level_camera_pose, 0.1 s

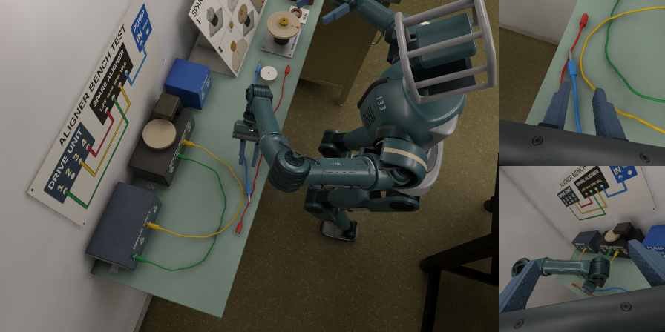R 184 830 770, -83 13 -55, -46 39 80, 110. L 15 1154 473, -14 67 -73, -98 1 20, 29. Base. Camera 1229, 2 93 37, 100 -2 0
R546708442417513445454539580110 L504789368486567427402501520029 B500500500

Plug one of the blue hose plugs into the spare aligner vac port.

L506793363492567426401501512029
